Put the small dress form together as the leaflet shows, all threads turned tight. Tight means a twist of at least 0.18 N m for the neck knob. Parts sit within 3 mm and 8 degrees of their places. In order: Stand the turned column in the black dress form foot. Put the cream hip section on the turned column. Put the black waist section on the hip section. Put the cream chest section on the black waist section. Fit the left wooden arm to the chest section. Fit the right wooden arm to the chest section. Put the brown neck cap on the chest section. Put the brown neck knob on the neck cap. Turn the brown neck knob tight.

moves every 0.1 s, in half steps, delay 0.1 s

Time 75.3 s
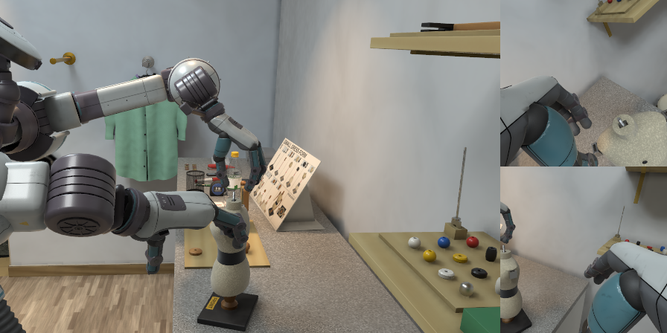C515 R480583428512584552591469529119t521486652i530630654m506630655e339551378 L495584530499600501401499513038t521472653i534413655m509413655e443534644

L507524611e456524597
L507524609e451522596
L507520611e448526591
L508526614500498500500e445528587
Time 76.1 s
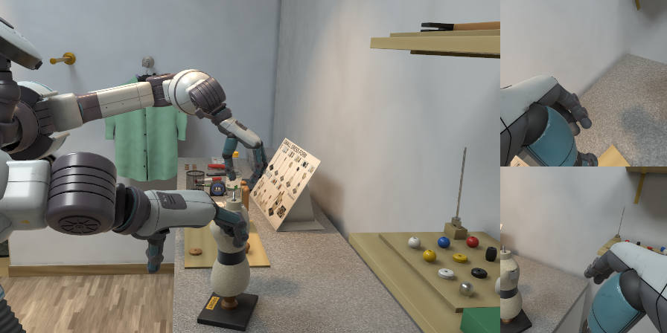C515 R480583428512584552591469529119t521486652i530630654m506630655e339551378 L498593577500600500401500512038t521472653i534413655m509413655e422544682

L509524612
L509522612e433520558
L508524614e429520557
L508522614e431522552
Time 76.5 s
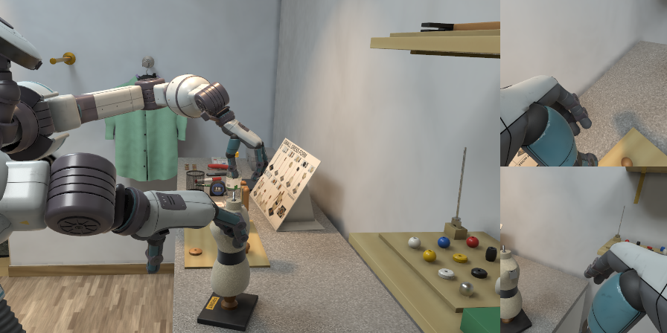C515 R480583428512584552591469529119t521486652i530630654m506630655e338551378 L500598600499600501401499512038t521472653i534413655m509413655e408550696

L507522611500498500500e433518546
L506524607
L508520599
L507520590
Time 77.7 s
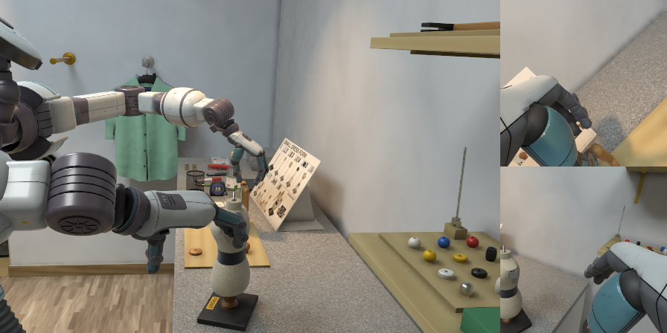C515 R480583428512584552591469529119t521486652i530630654m506630655e339551378 L502614640499600500401499511038t521472653i534413655m509413655e383560711

hold
L498512499
L499524497
L498534499
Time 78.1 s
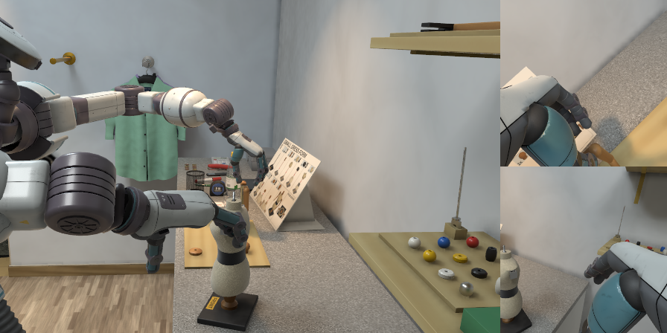C515 R480583428512584552591469529119t521486652i530630654m506630655e339551378 L502615640499600500401499511038t521472653i534413655m509413655e383559712

L500534500
L500532500
L500524500
L500512500
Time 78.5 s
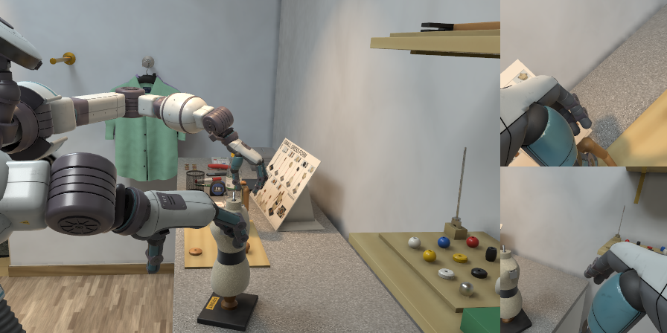C515 R480583428512584552591469529119t521486652i530630654m506630655e339551378 L502622640499600500401499511038t521472653i534413655m509413655e383561712

hold
hold
Lt500499500i500503500m500502500
Lt500495500i500506500m500505500
Li500506500m500505500
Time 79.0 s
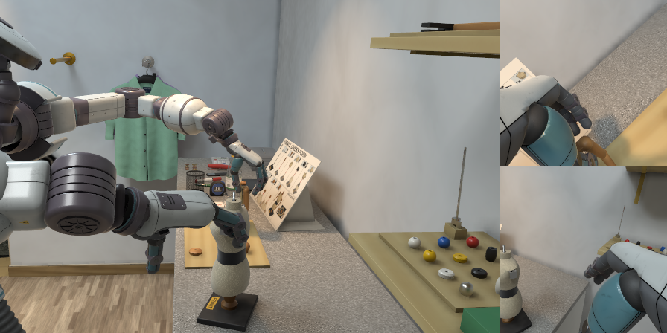C515 R480583428512584552591469529119t521486652i530630654m506630655e339551378 L502623640499600500401499511037t521471653i534414655m509414655e383562712

Lt500495500i500507500m500505500
Lt500496500i500506500m500505500
Lt500496500i500507500m500505500
Lt500496500i500507500m500505500
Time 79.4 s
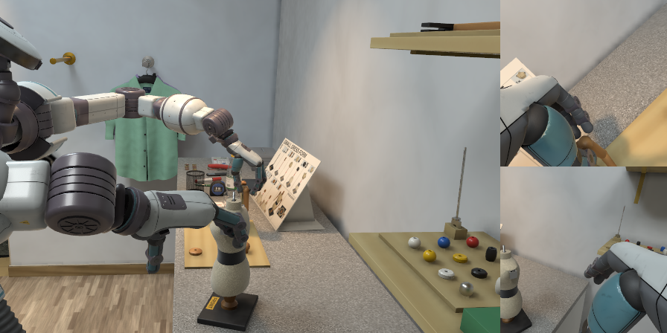C515 R480583428512584552591469529119t521486652i530630654m506630655e339551378 L502623640499600500401499511024t521465653i534422655m509420655e383562712

Lt500495500i500507500m500505500
Lt500495500i500507500m500505500
Lt500501500i500507500m500505500
Lt500502500i500503499m500505500
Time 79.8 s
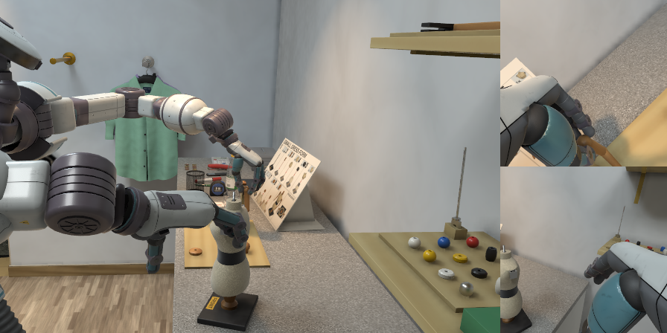C515 R480583428512584552591469529119t521486652i530630654m506630655e339551378 L502623640499600500401499511013t522461654i534430656m509426655e383562712

Lm500505500
Li499500499m500505500
Lt500497500i499502500m500501500
Lt500492498i499504499m500501498
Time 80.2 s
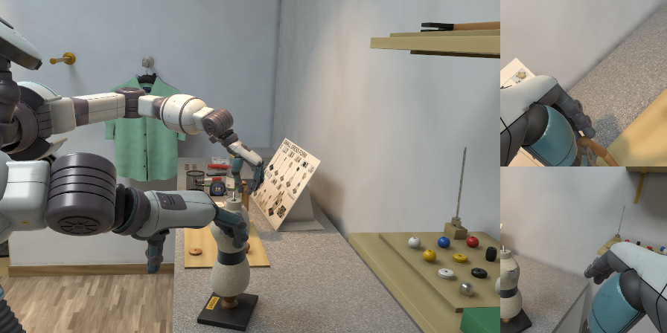C515 R480583428512584552591469529119t521486652i530630654m506630655e339551378 L502623640499600500401499511012t521464654i534432655m509431655e383562712

Lt501487497i499506498m499503497
Li499506498
Lt501491498i499505498
hold
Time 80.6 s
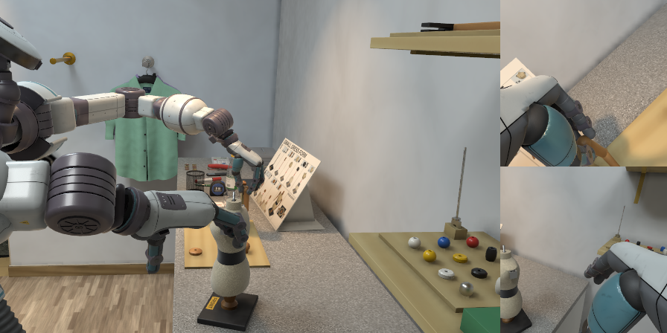C515 R480583428512584552591469529119t521486652i530630654m506630655e339551378 L502623640499600500401499511009t521461653i534433655m509430654e383562712

hold
L500488500
L500476500
L500466500
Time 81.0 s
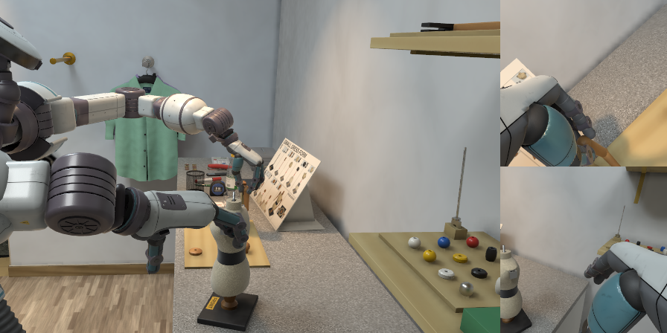C515 R480583428512584552591469529119t521486652i530630654m506630655e339551378 L502622640499600500401499511009t521461653i534433655m508430654e383561712

L498466493500502500500
L491468468
L482474438500504500500e517486493
L476476411500506500500e527484488
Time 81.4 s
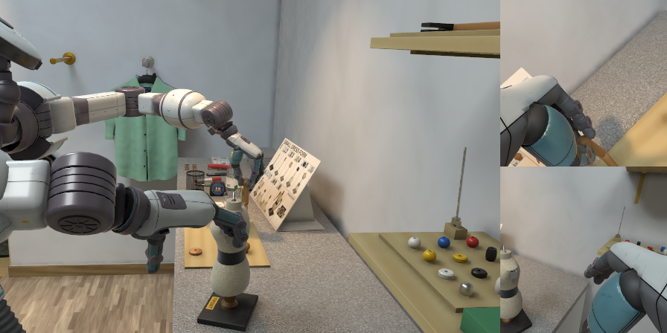C515 R480583428512584552591469529119t521486652i530630654m506630655e339551378 L501615636499600500401499512009t521461653i534433654m508430654e384560711

L473474399500508500500e538486480
L471472392500508500500e546486475
L469476392499508502500t500491498e548482473
L469474392499508502500t500490497i498506498m500505498
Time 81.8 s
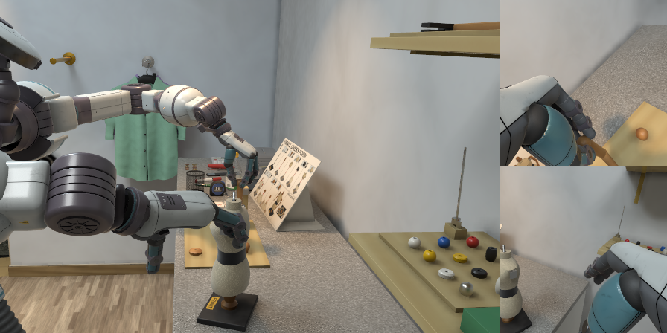C515 R480583428512584552591469529119t521486652i530630654m506630655e339551378 L495610615500600500402500518009t521461653i534433654m508430654e391557707

L471474392499506502500t500489497
L471474392500506500500
L469474392498508499500e558478456
L469474392498508499500e559476452
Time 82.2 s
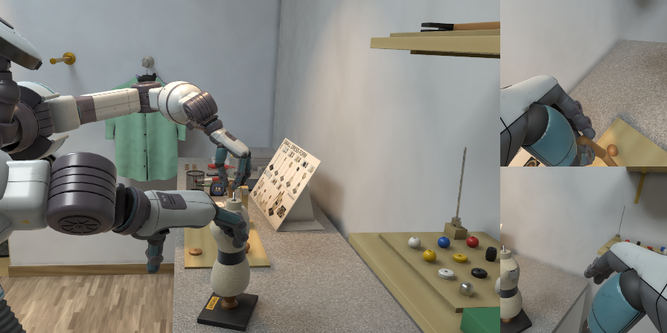C515 R480583428512584552591469529119t521486652i530630654m506630655e339551378 L489604593500600500403500522008t521461653i534433655m509430654e403554700

L471472394499508502500e561472448
L471474392499508502500e562472442
L471472392500508500500
L469474392500506500500
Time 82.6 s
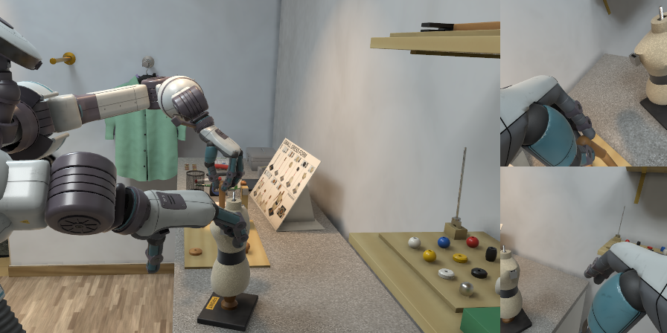C515 R480583428512584552591469529119t521486652i530630654m506630655e339551378 L483599571499600500404499528008t521461653i534433655m509430654e416548689

L469472392498506499500e559470426
L469474392498508499500
L471474394500508500500
L471474394499508502500e552474416
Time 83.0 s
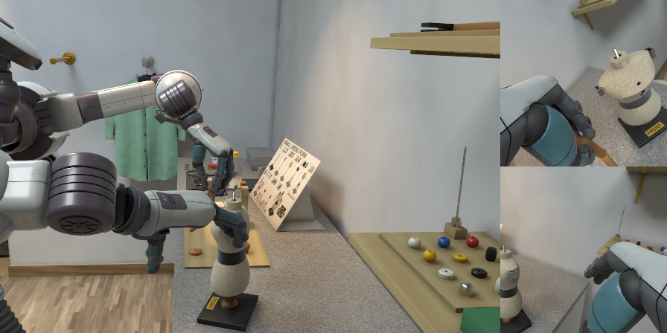C515 R480583428512584552591469529119t521486652i530630654m506630655e339551378 L476593548500600500405500533008t521461653i534433655m509430654e428542674

L471472392497508501500e547470412
L471472392498506499500e544472407
L469474392500506500500e541472404
L469474392500508500500e536472400
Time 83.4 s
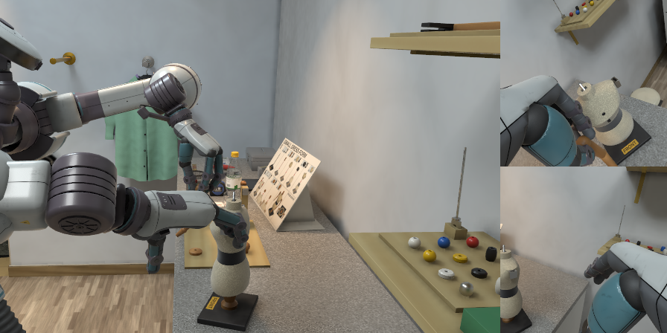C515 R480583428512584552591469529119t521486652i530630654m506630655e339551378 L470588526499600500407500537008t521461653i534433655m509430654e439537655

L471474392498508499500e530472400
L473474393498508499500
L481474393498508499500
L511482405498508499500
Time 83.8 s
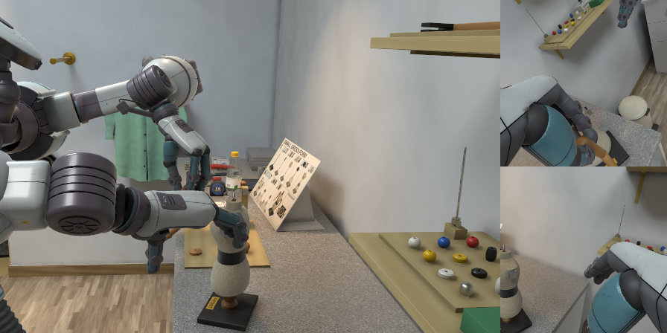C515 R480583428512584552591469529119t521486652i530630654m506630655e339551378 L465582504499600500409500542008t521461653i534433655m509430654e445531634

L544492420498510499500e514500431
L571502449498508499500
L581508477498506499500
L577512495498504499500
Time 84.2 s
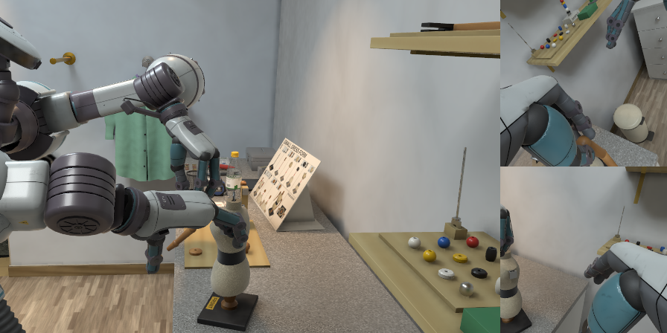C515 R480583428512584552591469529119t521486652i530630654m506630655e339551378 L474581488499600500412499547008t521461653i534433655m509430654e449530619

L568510498498504499500
L553510498499504497500e503510497
L539514498e503508499
L521522498
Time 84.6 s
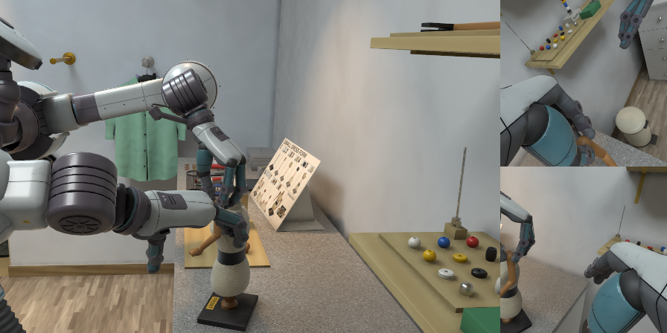C515 R480583428512584552591469529119t521486652i530630654m506630655e339551378 L487583488499600499414499550008t521461653i534433655m509430654e450535617

L508528501
L502520501
hold
hold
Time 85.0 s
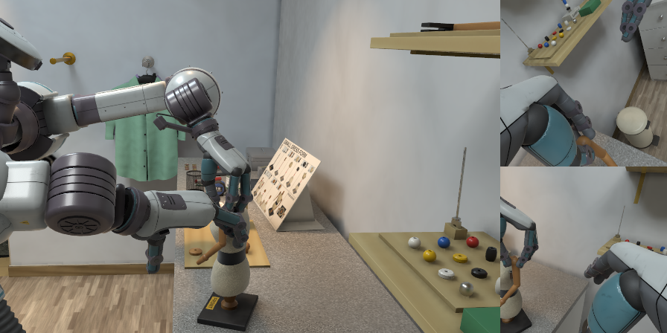C515 R480583428512584552591469529119t521486652i530630654m506630655e339551378 L489588487499600499414500550008t521461653i534433655m509430654e451538617

hold
L500506500
L500510500497498501500
L499514502
